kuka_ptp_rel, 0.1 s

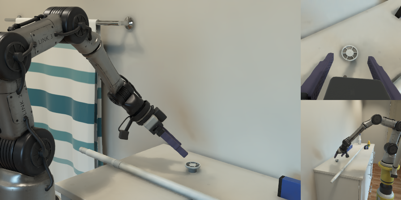R joints -17 -13 79 68 -71 39 111, 484 0 76, 56 -44 -70, -62 -78 0, 69. Camera -327 -626 447, 72 66 -22, 68 -73 1

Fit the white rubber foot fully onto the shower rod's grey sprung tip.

PTP_REL {A1 0.93, A2 1.77, A3 0.62, A4 -1.83, A5 -1.12, A6 -0.79, A7 0.58}
GRIP(63.8)
